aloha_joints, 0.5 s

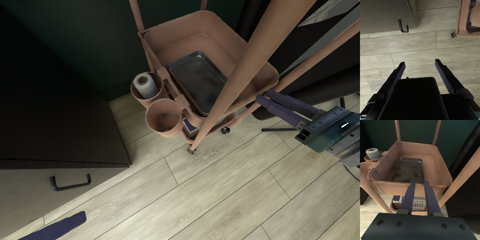R joints -25 61 -69 102 -84 -70 -42, 181 -286 514, 91 -3 -41, -3 -100 1, 22. L joints 23 63 -71 136 40 -82 72, 160 200 528, 0 0 -100, 0 -100 0, 80. Torso joints 306. Camera 149 -28 765, 32 -18 -93, -49 -87 0
[0.396, 1.095, -1.239, 2.382, 0.692, -1.429, 1.261, 1.00, -0.429, 1.070, -1.200, 1.783, -1.467, -1.229, -0.735, 0.28, 0.306]

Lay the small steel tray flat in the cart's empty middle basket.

done
